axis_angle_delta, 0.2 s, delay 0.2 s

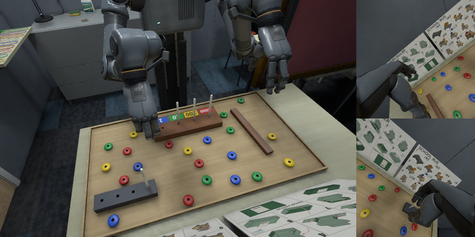R 619 -205 236, -8 1 -100, 100 -5 -8, 25, tips 17 26 123, 25 68 125, 6 68 124, -13 40 67. L 591 139 309, 0 0 -100, -100 0 0, 96, tips 17 13 122, 29 -106 123, 6 -107 125, -13 -40 67. Base. Camera 979 -208 631, -68 15 -72, 26 96 -4

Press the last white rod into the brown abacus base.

right position: 7.1 -5.2 -4.1; rotation: -0.12 -0.13 -0.98 5.6; gripper: 2.5; thumb: 0.0 0.0 0.0; index: 0.0 0.0 0.0; middle: 0.0 0.0 0.0; ring: 0.0 0.0 0.0
left position: 0.0 0.0 0.0; thumb: 0.0 0.0 0.0; ring: 0.0 0.0 0.0
base: 0.0 0.0 0.0
